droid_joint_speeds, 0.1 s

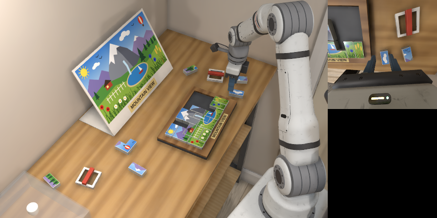R joints 37 31 106 0 43 -57, 471 -312 58, 0 1 -100, 34 -94 -1, 39. Torso joints 493. Base. Camera -88 724 1136, 45 -52 -73, -75 -66 0

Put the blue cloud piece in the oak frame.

[0.03, 0.05, 0.03, -0.01, -0.16, -0.20, 0.65, 0.000, 0.000, 0.000, 0.00]
